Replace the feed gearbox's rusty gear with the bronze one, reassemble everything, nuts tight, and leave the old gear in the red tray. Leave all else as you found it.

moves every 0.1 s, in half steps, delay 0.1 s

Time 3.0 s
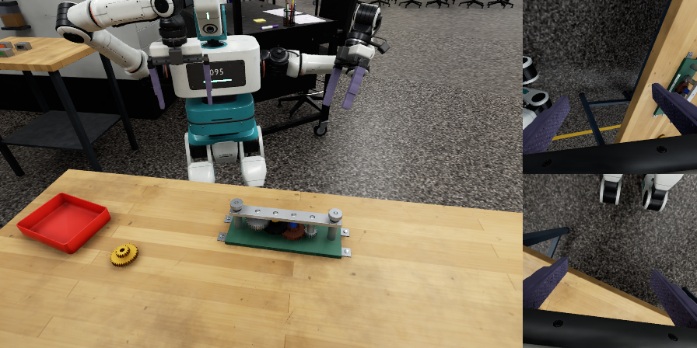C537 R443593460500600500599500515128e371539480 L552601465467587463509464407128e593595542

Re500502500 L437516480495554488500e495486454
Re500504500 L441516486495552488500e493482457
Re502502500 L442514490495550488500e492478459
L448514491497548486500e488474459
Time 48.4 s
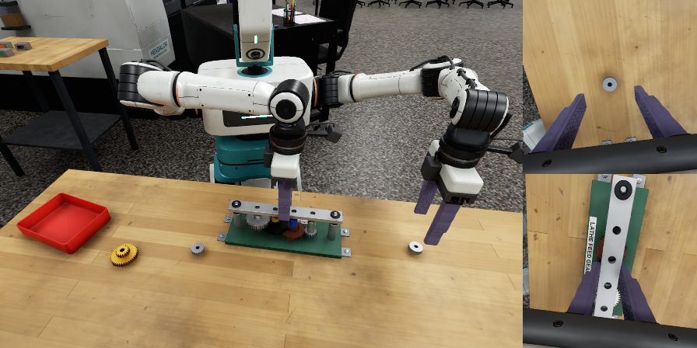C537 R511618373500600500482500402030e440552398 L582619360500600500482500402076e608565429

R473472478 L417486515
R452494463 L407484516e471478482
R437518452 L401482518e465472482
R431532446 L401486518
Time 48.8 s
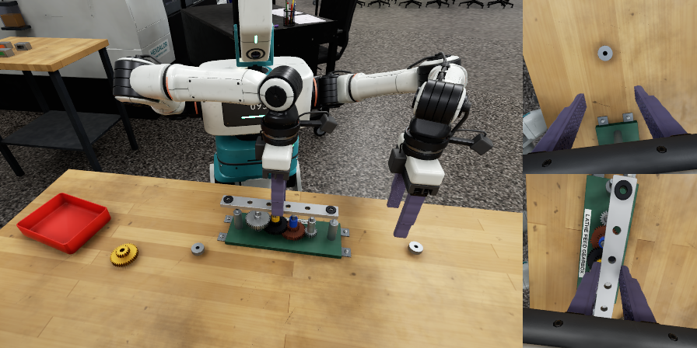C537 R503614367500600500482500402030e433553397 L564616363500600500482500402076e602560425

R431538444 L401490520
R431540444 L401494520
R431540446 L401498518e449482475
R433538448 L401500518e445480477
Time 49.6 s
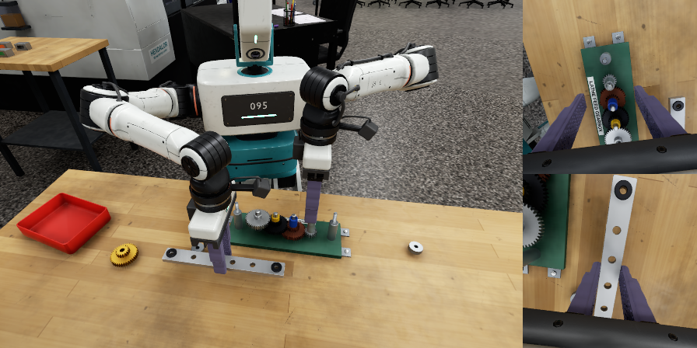C537 R474631344500600500482500402030e417565393 L519613371500600500482500402076e577554415

R473530478 L411500517e435492484
R483530485 L423500515e441496488
R492526494 L435502512e450498491
R498516500 L453514509
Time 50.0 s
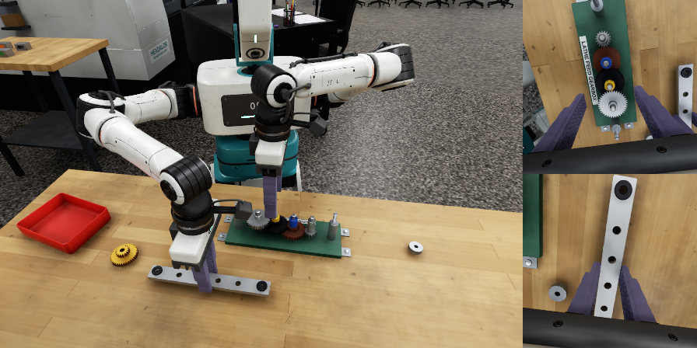C537 R469637340500600500482500402030e415568393 L500614375501600500482500402076e564552412

L472536504
L488554501
L496556500
L500548502
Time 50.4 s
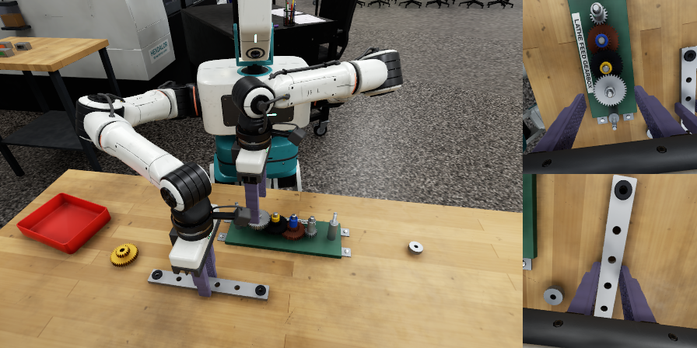C537 R469639340500600499482499402030e415568392 L495622376500600500482500402076e562557409

L502536500e504510496
L500522500
hold
hold
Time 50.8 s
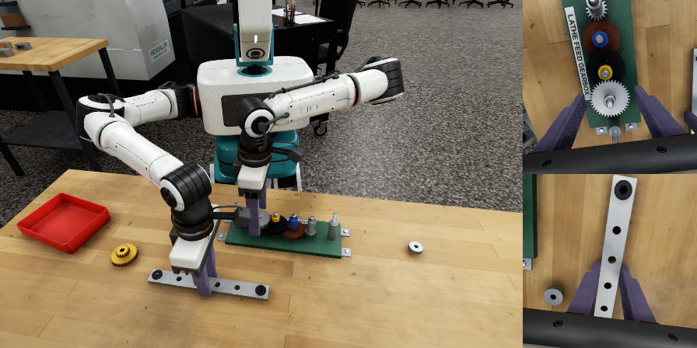C537 R469639340500600500482499402030e415568393 L495629376500600500482500402076e562558408

hold
R500500500500500500521 L502500500500500500460
L502500500500500500460
L500500500500500500460
hold
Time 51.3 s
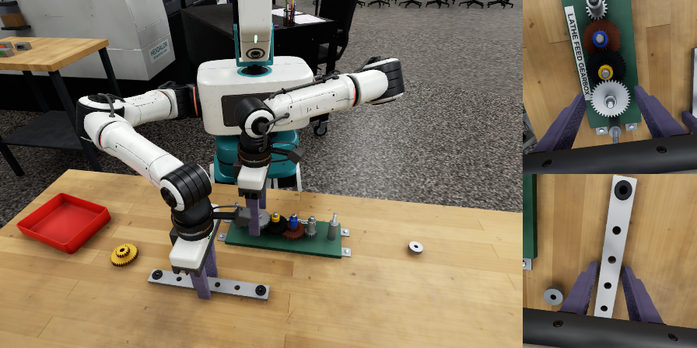C537 R469639340500600499482499402051e415568393 L495629376500600500482500402068e563558408

L500500500500500500460
L500500500500500500490
L500490500500500500490
L500472500500500500490
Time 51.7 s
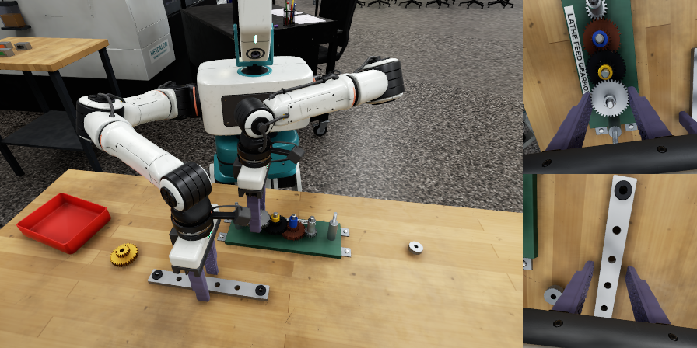C537 R469639340500600500482499402051e415569393 L495628376500600500482500402055e563558408

L500454500
L500446502
L500446500
L500448500e491476511
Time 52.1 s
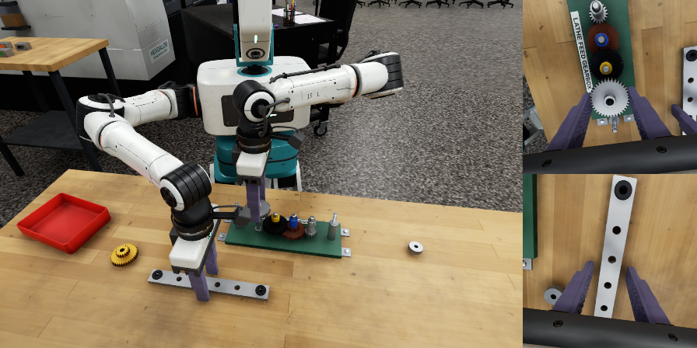C537 R469639340500600500482500402051e415568393 L495619376500600500482500402055e562556410

L512454497e499478512
L533462490e517486511
R502494500 L557470481e535494510
R502484500 L578480473e552500509
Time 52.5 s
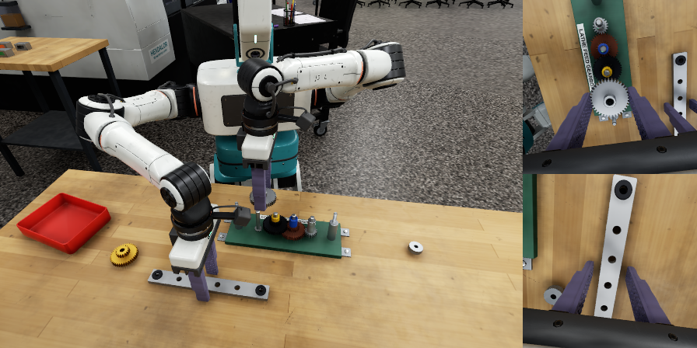C537 R469638340500600500482500402051e415568393 L502609374500600500482500402055e566551413

R508472506500500500526 L590486469e558504510
R521460519 L594490470e555506511
R538452536 L594490470e551508513
R553454551 L592490468e547510513
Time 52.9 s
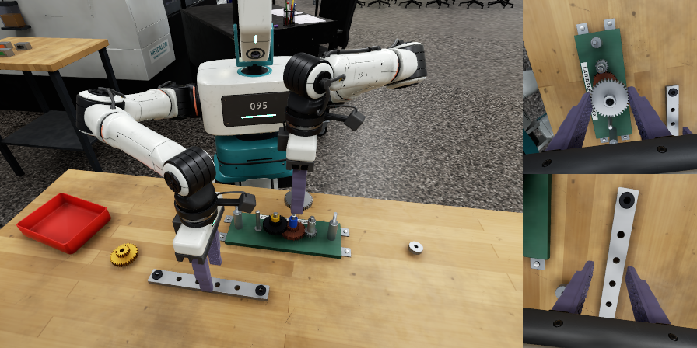C537 R473630344500600499482499402051e417564394 L522607367499600500482500402055e578553415

R563456558 L592494470e543510513
R566456560 L592502470e541512513
R566460562 L590516469e539518510
R568468564 L584534471e540524506
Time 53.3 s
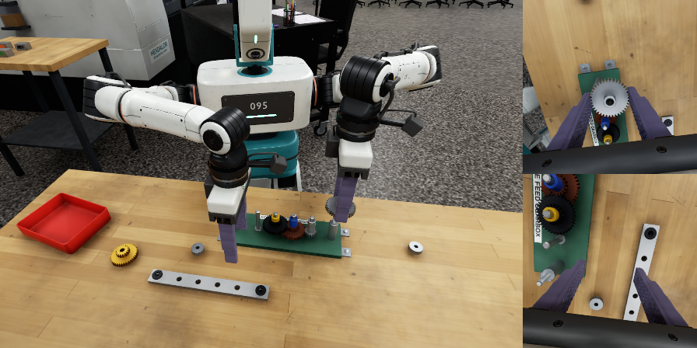C537 R488621357500600499482499402077e423557396 L543608360499600500482500402055e588556418

R564476560 L574552474e538530504
R559482554 L563562480e534532504
R551490547 L551560483e526530502
R544496541 L541548486e520524501
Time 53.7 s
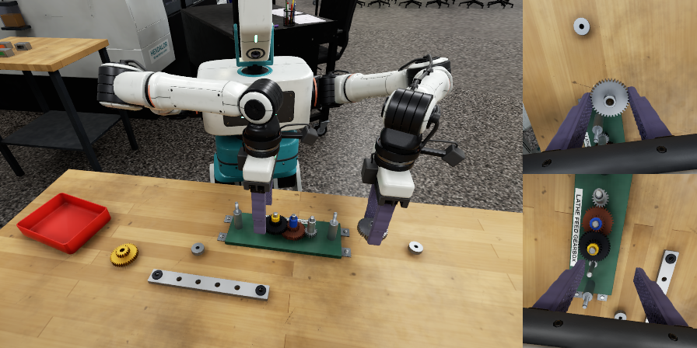C537 R501617369499600499482499402077e431553397 L557621355500600500482500402055e596563419

R530514530 L531542490e514520499
R517538515 L523542491e512518501
R506554504 L514538495
R502558502 L506528496
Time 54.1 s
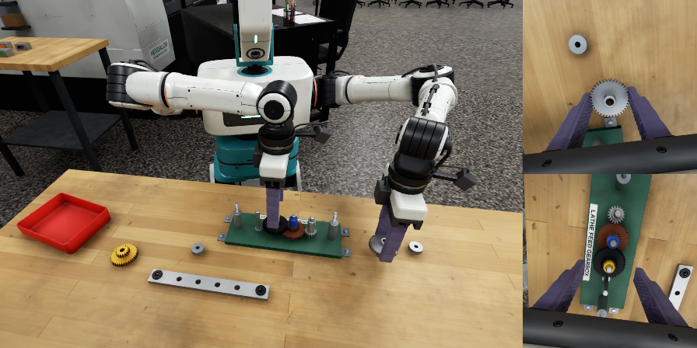C537 R506624374499600500482500402077e434555396 L563630353500600500482500402055e599568419

R498548500 L500516500
R498534500
R500518500e500502498
R500508500e500496502
